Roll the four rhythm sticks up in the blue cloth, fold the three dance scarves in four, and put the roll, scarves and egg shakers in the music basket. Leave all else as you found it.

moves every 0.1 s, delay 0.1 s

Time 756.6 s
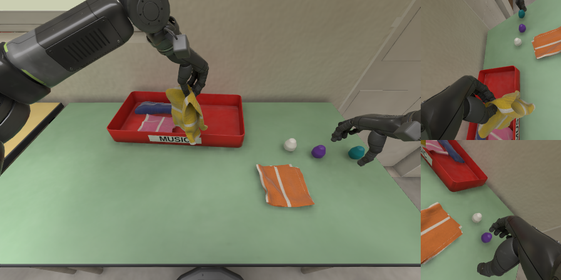C547 R595593326500600500474500596072t515503625i521591626m504590625r487591622l473589609e639555234 L488568351480598503423486438000t515459623i521444625m504444625r488448622l472447609e413540301 E500540

L512502467497482499500t502488496
L512504466497481499500
L512504466496481498500
L513505465496482498500i500508497m500504498r500501500
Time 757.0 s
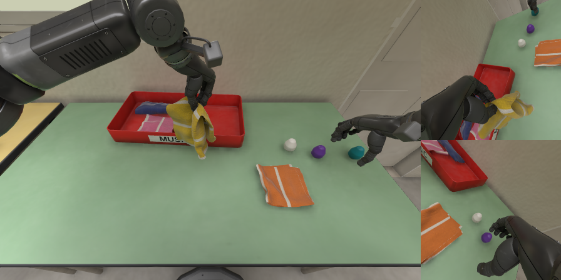C547 R595593326500600500474500596072t515503625i521591626m504590625r487591622l473589609e639555234 L493569340482598495439485423000t515459624i521444625m504445625r488449622l472447609e413538301 E500540

L513506465496482498500l500501500
L512507467496482499500
L511508470496482499500
L510509472496482499500t502490497i499506498e514490502
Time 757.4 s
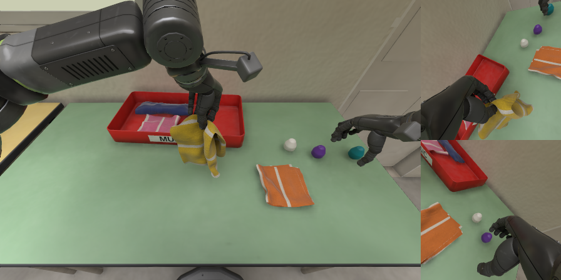C547 R595593326500600500474500596072t515503625i521591626m504590625r487591622l473589609e639555234 L498571326487598486460482410000t515460624i521444625m504445625r488449622l472448609e417535302 E500540

L509512475497482498500t501494498i499504499m500502499e512493502
L508514478497484498500t501496499
L507518481496486498500i500504499
L506520484496488499500
